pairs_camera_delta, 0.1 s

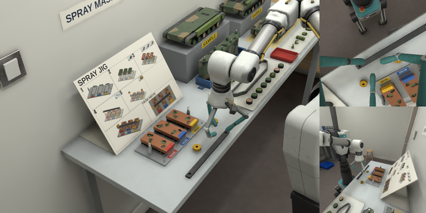R 210 101 1331, 6 79 61, -99 -5 16, 42, tips 0 -28 168, 24 14 168, -24 14 168. Base. Camera 1745, -5 -79 -61

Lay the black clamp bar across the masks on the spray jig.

position x=-17 y=+12 z=-15 rotation rx=+0.5 ry=+8.7 rz=+6.7 grip=+1 thumb thumb_x=+0 thumb_y=+1 thumb_z=+0 index index_x=+1 index_y=+1 index_z=+0 middle middle_x=+0 middle_y=+1 middle_z=-1 | base forward=+0 left=+0 turn_left=+0.0
